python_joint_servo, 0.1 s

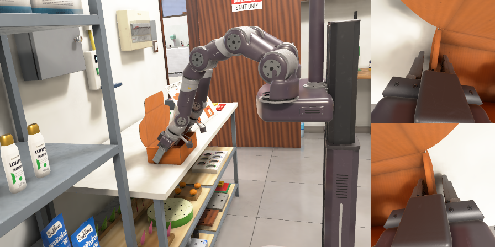R joints -3 57 35 72 5 -19 -2, 585 -164 810, 57 1 -82, 1 -100 0, 42. L joints -16 56 41 62 36 -15 -22, 585 71 809, 57 -1 -82, -1 -100 0, 42. Torso joints 776. Base. Camera -29 1336 1339, 34 -90 -27, -94 -33 -9
right.servo_j([-0.059, 0.999, 0.607, 1.260, 0.088, -0.332, -0.041])
right.gripper.move(0.042)
left.servo_j([-0.285, 0.977, 0.718, 1.078, 0.624, -0.266, -0.376])
left.gripper.move(0.042)
torso.move(0.776)
base.move(0.000, 0.000, 0.000)

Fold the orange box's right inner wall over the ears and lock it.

right.servo_j([-0.060, 0.985, 0.612, 1.271, 0.086, -0.338, -0.038])
left.servo_j([-0.287, 0.968, 0.729, 1.079, 0.615, -0.279, -0.365])
